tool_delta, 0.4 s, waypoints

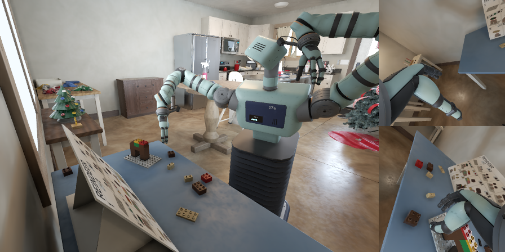R -114 357 789, 0 100 0, 5 0 -100, 36, tips 13 15 104, 20 64 105, 5 64 104. L 393 58 617, 0 100 0, 2 0 100, 81, tips 13 10 103, 18 -89 104, 3 -90 105. Base. Camera 1194, 0 34 94, 100 0 0

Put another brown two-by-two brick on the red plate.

R527497548500501473506t500496500i501503500m500502501 L500500500500500500500 B500500500
